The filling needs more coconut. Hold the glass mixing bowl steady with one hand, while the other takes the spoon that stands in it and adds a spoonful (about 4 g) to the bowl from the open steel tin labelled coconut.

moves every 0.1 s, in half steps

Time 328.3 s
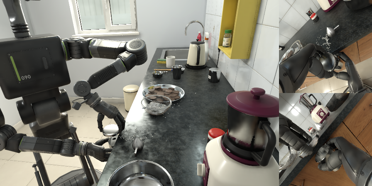C525 R461639414583509555555500416068t515505624i521588625m503589625r488589621l472589609e332620409 L456619413500600500401500513072t514498624i522411625m504411625r487418621l472416609e489545462

L541494473502488498500
L557496461502488498500
L564496457502486498500
L561498460502486498500
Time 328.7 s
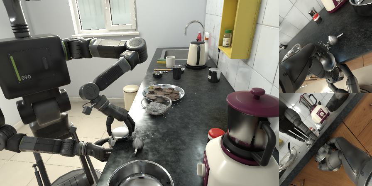C525 R461639414583509555555500416068t515505624i521588625m503589625r488589621l472589609e332620409 L469619405501600502400501503072t514498624i522411625m504411625r487418621l472416609e489543462

L548500467502486498500
L529504483
L510508500
L501508512500506498500
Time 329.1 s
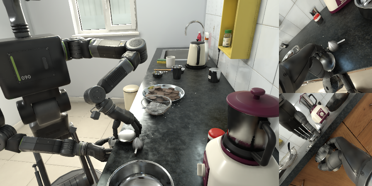C525 R461639413583509555555500416068t515505624i521588625m503589625r488589621l472589609e332620409 L475620403502600502400502498072t514498624i522411625m504411625r487418621l472416609e489543461

L498502517500512498500
L499498531500514500500
L501498541500514500500
L504498536500514500500
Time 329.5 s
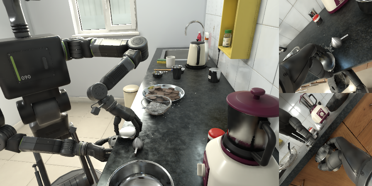C525 R461639414583509555555500416068t515505624i521588625m503589625r488589621l472589609e332620409 L475620409502600502400502508072t514498624i522411625m504411625r487418621l472416609e490543468

L502498526500514500500
L499492513500512500500
L498486500500512500500
L496488493498512502500
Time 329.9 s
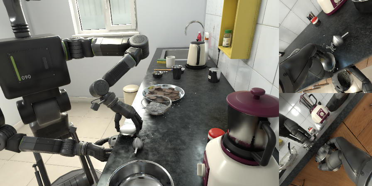C525 R461639414583509555555500416068t515505624i521588625m503589625r488589621l472589609e332620409 L475619411502600501401502517072t514498624i522411625m504411625r487418621l472416609e492541474

L498494492497510505500
L499498496497506505500
hold
hold
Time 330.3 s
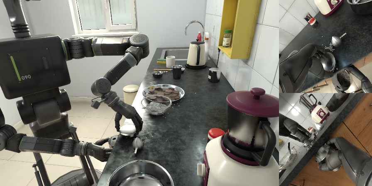C525 R461639414583509555555500416068t515505624i521588625m503589625r488589621l472589609e332620409 L475619411500600500402500521072t514498624i522411625m504411625r487418621l472416609e492541476

hold
hold
L496504499500506500500
L491510498500510500500
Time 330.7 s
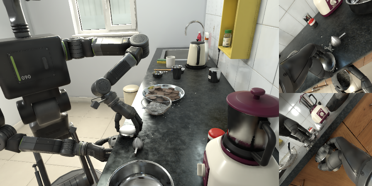C525 R461639414583509555555500416068t515505624i521588625m503589625r488589621l472589609e332620409 L475620410500600500403500524072t514498624i522411625m504411625r487418621l472416609e492541476

L486508501500512500500
L480502502500512500500
L468498505500510500500
L457500507500510500500
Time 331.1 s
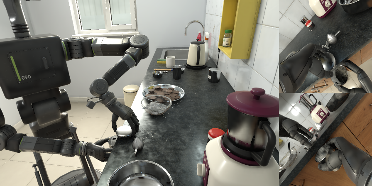C525 R461639414583509555555500416068t515505624i521588625m503589625r488589621l472589609e332620409 L471620411499600500405500531072t514498624i522411625m504411625r487418621l472416609e492542476

Rm501494499r500497500 L450500507e497500476
L450498507500504500500
L452498506
L453500508
